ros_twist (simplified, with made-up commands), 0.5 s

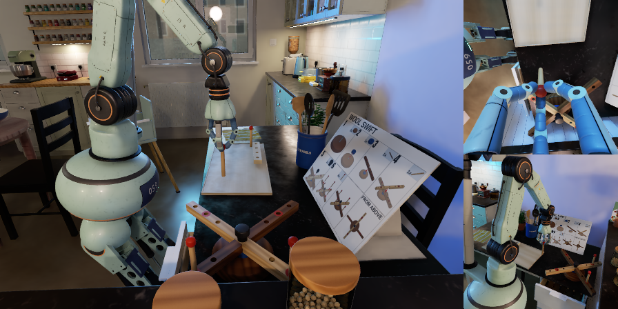R 329 -26 223, 1 1 -100, 87 -50 0, 13, tips 0 -14 146, 13 7 146, -13 7 146. Base. Camera 462 -783 527, -12 91 -40, 99 12 -3

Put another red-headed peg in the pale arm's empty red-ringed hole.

twist: {linear: {x: -0.044, y: -0.219, z: -0.004}, angular: {x: 0.00, y: 0.00, z: 0.00}}
gripper: {position: 0.000}
thumb: {thumb_x: 0.000, thumb_y: 0.000, thumb_z: 0.000}
index: {index_x: 0.000, index_y: 0.000, index_z: 0.000}
middle: {middle_x: 0.001, middle_y: -0.002, middle_z: -0.001}
cmd_vel: {linear: {x: 0.000, y: 0.000}, angular: {z: 0.000}}
